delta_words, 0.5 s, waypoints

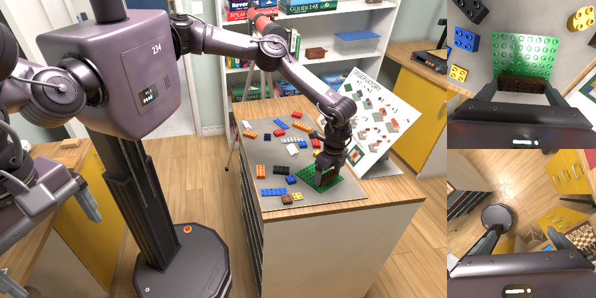R -252 310 193, 0 100 0, -44 0 -90, 110. L 334 701 687, 0 100 0, 85 0 53, 95. Base. Camera 1557, -5 62 78, 100 8 0

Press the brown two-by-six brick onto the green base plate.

R left 2 tipaway 0 L left 1 down 10 tipaway 0 close 14 B500500500
